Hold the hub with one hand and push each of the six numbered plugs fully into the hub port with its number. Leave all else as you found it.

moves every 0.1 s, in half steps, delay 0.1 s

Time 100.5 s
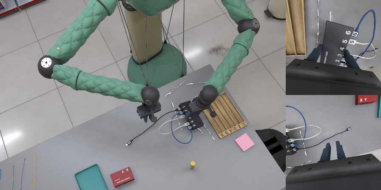C565 R480878383489598481415481451019e367817438 L540907399469594486415466461070e623865515

R468514487503432530500 L502494504500496502500
R470516487503432530500 L502494504500496500500
R470516485505432532500 L502494504500496500500
R470520487507432536500 L502494504500496500500
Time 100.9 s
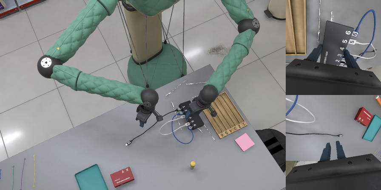C565 R473883379479594474457467416019e367817438 L540907399469594485416466458070e624865515

R470520487509434536500 L502494504500496502500
R470524485511434538500 L502494504498496502500
R468528483513436538500e510504492 L502496504498496500500
R468532485515436540500e510506492 L502496502500496500500
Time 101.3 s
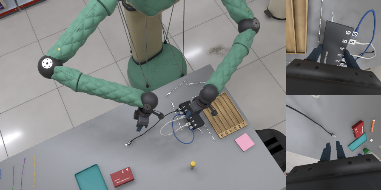C565 R466888375468589468511470405019e367818438 L540907399469594484417465456070e624866516

R466538483517438540500e512510492 L502494502
R464552481519438542500e516514490 L502494504
R466558481515450534500
R472562485510466522500
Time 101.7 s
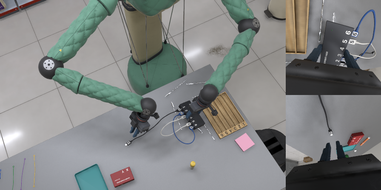C565 R458899371459583462558492419019e368818438 L540907399469594484418465454070e624866516

R478556491506482512500
R488538494502494506500
R496518498
R498506502
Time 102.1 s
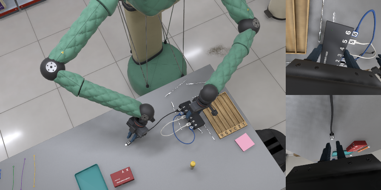C565 R454910368456581461568501426019e369821437 L540907399469594484418465454070e624866516

R500500504
hold
hold
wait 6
R498506504500510500507
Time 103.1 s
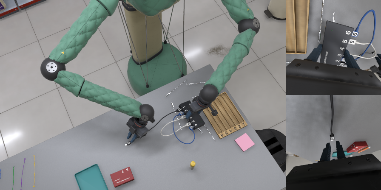C565 R454911368456581461567501426019e369821437 L540907399469594484418465455070e624866516

R498518504500520500500
R500530502500520500500
R500532500498512500500
R500526502498506500500
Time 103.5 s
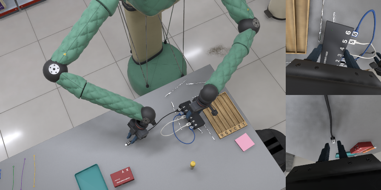C565 R454915368453581466559501419026e372824436 L541907399469594484418465455070e624866516

R500518504
R500508504
R500502504
hold
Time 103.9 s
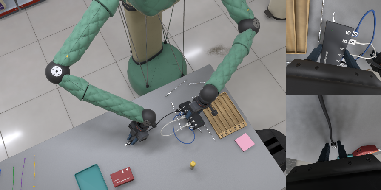C565 R454920368452581466557500418026e373826435 L540907399469594484418465455070e624866516

hold
R502500502502500500475
hold
hold
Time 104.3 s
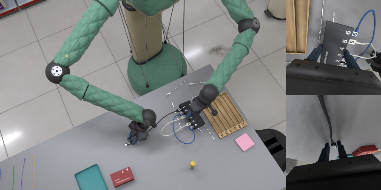C565 R454920368451581467557500418025e374826435 L541907399469594484418465455070e624866516

R500500504
hold
hold
R502480504502500494500
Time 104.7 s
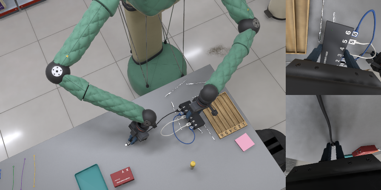C565 R454920368452581467557500418015e374826435 L541907399469594484418465454070e624866516

R508460506504500488500
R516450506507500470500
R524452505511502450500 L500492504
R530458505517504436500 L492486500498500506500
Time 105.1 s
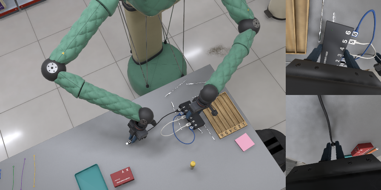C565 R456913368465589470556495418015e369823437 L540907399469594484418465455070e624866516

R534460507522504429500 L482482494494502510500
R536460509526504425500 L468482489492504516500
R538460509528504425500 L458482485491504522500
R536462507528504431500 L452484483489506526500e458536497
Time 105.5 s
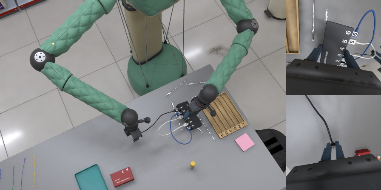C565 R464905370514598487547482414015e358814446 L535904397460590482421456458070e623867516

R536462507528504433500 L448486479487506528500
R534464507529504437500 L446488479487506528500
R532462507531504437500 L444488479487506530500
R534462509533502439500 L440488479485506532500
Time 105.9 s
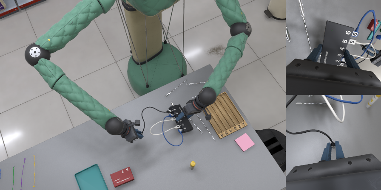C565 R471898371557582506536482408015e353810451 L523902392442578476430437466070e615875517

R532462509533500441500 L439494477485508532500
R538458511535498439500 L433496476485508534500
R542456511539496435500e537550469 L429498474485508536500
R548460513535496443500e543558467 L437502477485506532500
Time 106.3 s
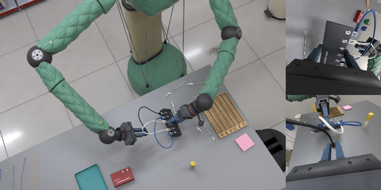C565 R479890372586546523530492405015e354814450 L509902386423558473446419477070e604884517

R556468515527496457500e543558469 L456506485489504522500
R552482519517496474500e539550473 L476504495494502514500
R540490515e532538479 L492500502
R524496511
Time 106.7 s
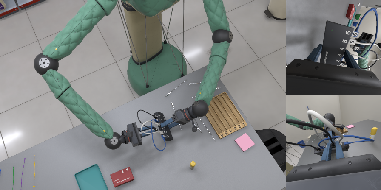C565 R489885374594517531531500405015e360822445 L501904383415544473458410484070e592890517

R510498508
R504498504
L498496502
hold
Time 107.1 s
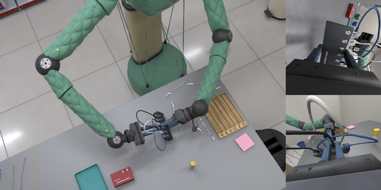C565 R491885375594516531531500405015e361824445 L501904383415544472458410484070e592890517

hold
hold
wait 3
R500496504
hold
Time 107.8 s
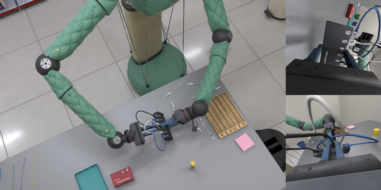C565 R491886375594517531531500405015e361824445 L501904383415544472458410484070e592890517

hold
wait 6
R500500506502500496500
R502506508502500492500
R502510508504502490500
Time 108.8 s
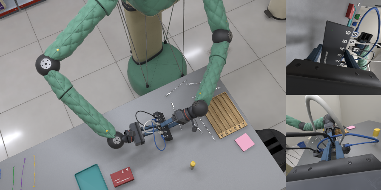C565 R491886376594514531531500405015e361824445 L501904383415545472458410484070e592890517

R502510508504502490500
R502506506
R502504506
R504502506
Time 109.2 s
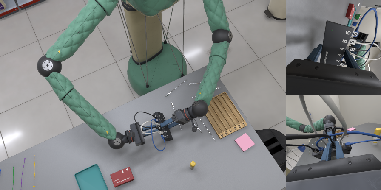C565 R492889376595509530531500405015e362827445 L501904383415545473458411484070e592890517

R504504506 L502494504
R504506504
R504508504500500500500
R504506504
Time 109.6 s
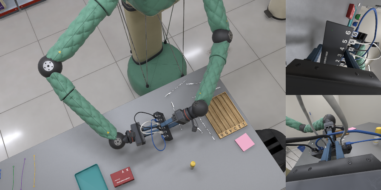C565 R492890377595508531531500405015e363828444 L501904383415545473458411484070e592890517

hold
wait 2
R504508506500498502500
R506514506502498502500
R508518506502500500500
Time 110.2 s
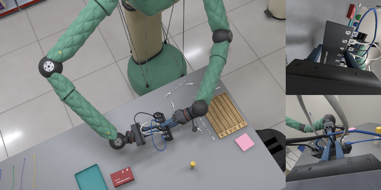C565 R493891377595507531531500405015e363829444 L501905383416546472457411483070e592890517

R508518508502500498500
hold
R504508508
R500494508
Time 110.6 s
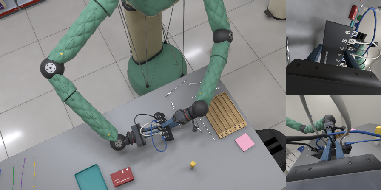C565 R493893376595504531531500405015e364832444 L502906383416548473456412481070e593889517

R496484508498500506500
R498486506
hold
hold
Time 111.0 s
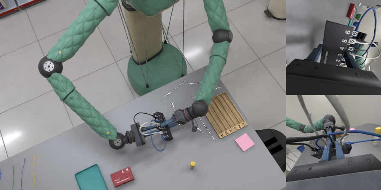C565 R492890376595506530530500405015e363829444 L501904383415546473457411484069e592890517

hold
R506516506504498498500
R512528510506498496500
R512526510
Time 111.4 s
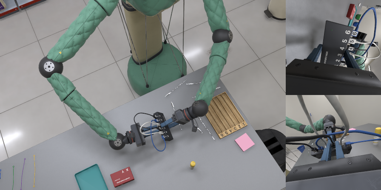C565 R493891376595505531531500405015e364830444 L501905383416546473457411483069e592890517

hold
hold
hold
R506502510498498514500
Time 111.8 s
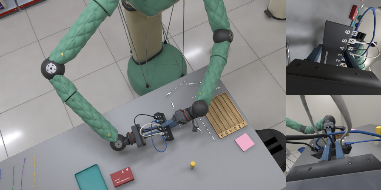C565 R493893376595502531531500405015e365833444 L502906383417548473456412481070e593889517

R506494508497498524500
R506494508495498524500
R508498510496498518500
R508508508502498504500
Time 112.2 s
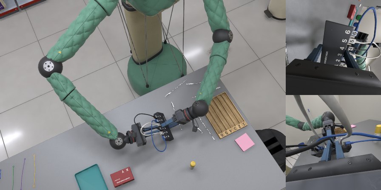C565 R493891376594514531531501405015e363828444 L502905383416546473457411483070e592890517

R506516508506498492500
R506518508506500488500
R506514508504500492500
R506508508502498498500
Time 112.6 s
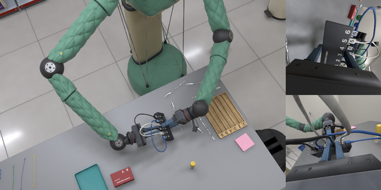C565 R493893376595507531531502405015e364831444 L502905383416547473456412482070e593890517

R506504510e518512488
R502492508498500504500
R498482508496500506500
R498484506
